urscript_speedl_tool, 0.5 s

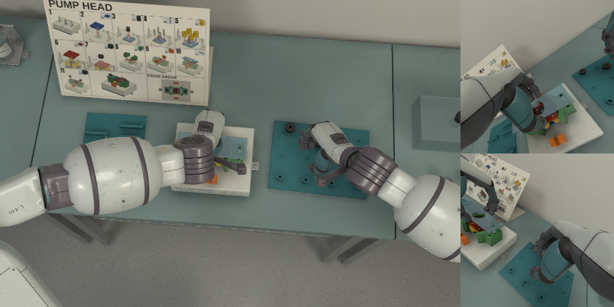R 209 1280 422, -22 97 -4, -17 0 99, 36, tips 22 30 153, 33 86 154, 9 86 154. L -34 1281 453, 0 100 0, -9 0 -100, 50, tips 21 -22 153, 34 -92 155, 9 -92 154. Base. Camera 1437, 1 95 32, 100 -1 0

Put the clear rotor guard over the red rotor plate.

speedl(in_tool([0.000, 0.000, 0.000, 0.00, 0.00, 0.00]), a=5) # right
rq_move(178) # right
set_thumb([0.000, 0.000, 0.000]) # right
set_index([0.000, 0.000, 0.000]) # right
set_middle([0.000, 0.000, 0.000]) # right
speedl(in_tool([0.001, 0.002, 0.031, -0.05, 0.00, -0.03]), a=5) # left
rq_move(180) # left
set_thumb([0.000, 0.000, 0.000]) # left
set_index([0.000, 0.000, 0.000]) # left
set_middle([0.000, 0.000, 0.000]) # left
set_base([0.000, 0.000, 0.000])
